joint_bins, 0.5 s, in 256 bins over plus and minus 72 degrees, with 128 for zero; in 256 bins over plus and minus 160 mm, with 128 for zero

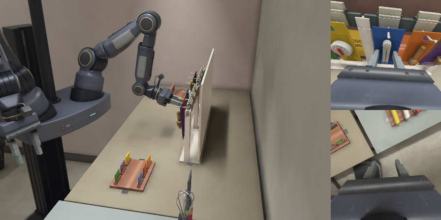R joints 5 8 -24 123 -14 28 -21, 366 -370 222, 25 0 -97, 1 -100 0, 54. L joints 8 52 -25 132 -1 -83 1, 473 371 166, 89 36 -29, 37 -93 0, 39. Torso joints 567. Base. Camera 1155 -795 717, -51 76 -40, 83 56 0

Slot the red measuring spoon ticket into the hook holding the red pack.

128 128 128 128 128 128 128 125 123 127 126 141 124 124 122 52 128 128 128 128
